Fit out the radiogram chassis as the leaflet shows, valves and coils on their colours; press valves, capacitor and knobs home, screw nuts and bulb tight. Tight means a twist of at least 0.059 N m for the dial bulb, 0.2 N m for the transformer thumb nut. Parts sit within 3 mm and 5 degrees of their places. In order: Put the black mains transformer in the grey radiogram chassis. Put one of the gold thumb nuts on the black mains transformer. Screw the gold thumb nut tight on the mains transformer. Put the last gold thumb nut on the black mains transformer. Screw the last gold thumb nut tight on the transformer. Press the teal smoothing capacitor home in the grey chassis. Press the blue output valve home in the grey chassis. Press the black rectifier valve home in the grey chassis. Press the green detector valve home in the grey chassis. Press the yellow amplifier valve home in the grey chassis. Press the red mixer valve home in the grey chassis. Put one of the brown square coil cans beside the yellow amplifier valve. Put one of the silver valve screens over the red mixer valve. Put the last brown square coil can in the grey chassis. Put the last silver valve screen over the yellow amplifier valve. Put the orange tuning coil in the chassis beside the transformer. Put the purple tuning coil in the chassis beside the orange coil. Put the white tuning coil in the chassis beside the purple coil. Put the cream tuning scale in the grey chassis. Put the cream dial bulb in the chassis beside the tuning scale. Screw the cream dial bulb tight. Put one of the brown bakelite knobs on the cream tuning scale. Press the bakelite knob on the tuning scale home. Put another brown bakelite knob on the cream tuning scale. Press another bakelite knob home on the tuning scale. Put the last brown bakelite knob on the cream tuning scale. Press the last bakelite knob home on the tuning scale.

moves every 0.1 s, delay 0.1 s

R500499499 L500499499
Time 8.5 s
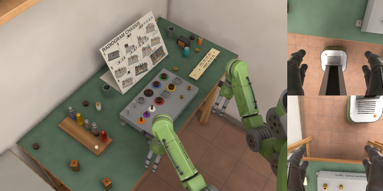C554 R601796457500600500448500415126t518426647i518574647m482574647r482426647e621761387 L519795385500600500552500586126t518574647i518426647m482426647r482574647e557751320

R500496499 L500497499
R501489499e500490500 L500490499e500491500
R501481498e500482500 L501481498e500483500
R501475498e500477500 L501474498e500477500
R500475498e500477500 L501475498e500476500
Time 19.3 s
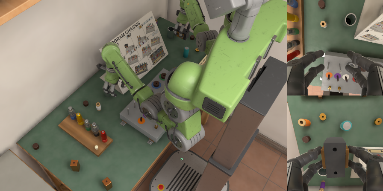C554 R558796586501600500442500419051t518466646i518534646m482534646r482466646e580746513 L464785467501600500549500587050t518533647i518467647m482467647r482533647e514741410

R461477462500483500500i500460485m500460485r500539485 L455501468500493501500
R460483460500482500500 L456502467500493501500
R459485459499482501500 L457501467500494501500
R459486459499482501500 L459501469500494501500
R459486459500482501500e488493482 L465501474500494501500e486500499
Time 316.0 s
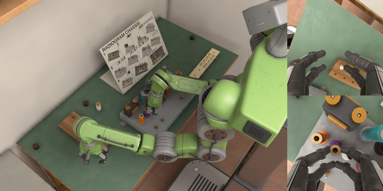C554 R510807451483599501503500600016t519485646i518517646m482505642r482494642e598755447 L449795382500600500401500515042t518529647i518471647m482471646r482528647e523749372

R502501501t500505498i500492497m500496498r500504498 L497503537502485504500t500495499i500506499m500505499r500495499
Rt500499500i500501500m500501500r500499500 L496505547503481505500t500498500i500502500m500502500r500498500
R501500501t500499500i500501500m500501500r500499500 L497505547504481505500
Rt500499500i500501500m500501500r500499500 L497504547504481505500
R501495500t500498500i500502500m500502500r500498500 L497504546504482505500
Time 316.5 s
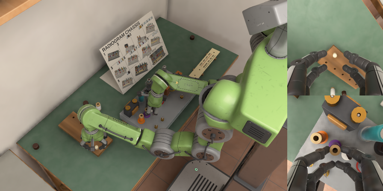C554 R510807451483599500503500600020t519482646i518519646m482507643r482492643e598755447 L446798403493600503401493485036t518526647i518474647m482474646r482526646e522754379

R502475501t500494500i500506500m500508501r500492501 L496504546505482504500
R503454505500501500500t500493500i500507500m500513502r500488502 L496504546506481504500
R505445514500504499500t500496500i500504500m500513503r500488503 L496504546506481504500
R508448525499507498500m500509502r500491502 L497504546506482505500
R511458537498511497500m500505501 L497504546506482504500
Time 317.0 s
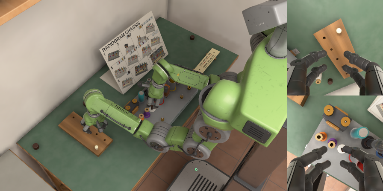C554 R512787456484599501508500600033t519476646i518525646m482521646r482479646e596748448 L443801427484598507412490453036t518526647i518474647m482474646r482526646e520755387

R514469547498513497500m500503501r500497501 L496504547507482504500
R516479553498515497500 L496504547507482504500
R518485555498516496500 L496505546507482504500
R522490555498516496500r500499500 L496504546508482503500
R526492554498517496500 L496504545508482503500
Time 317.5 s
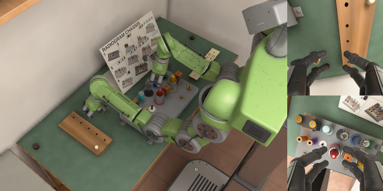C554 R520777482489599500533504594033t519476646i518525646m482524646r482476647e594741455 L439804451476596512432492427036t518526647i518474647m482474646r482526646e517753398

R530495551499517496500 L497504543508483503500
R533498548499517496500 L497505539508484503500
R538503545500518496500 L498509532507487502500
R540504542500518496500 L498514523505491502500
R539506537500516496500 L499517513503495501500
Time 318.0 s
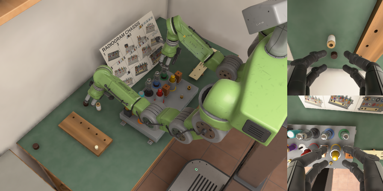C554 R536777507495600500561503579033t519476646i518525646m482524646r482476647e598738462 L437808469469594515453499412036t518526647i518474647m482474646r482526646e514748408

R536507532500514496500 L500515505502498501500
R529513525500511497500
R521519517500508498500 L501503498
R512519509501505499500 L500499498
R505516503501502499500
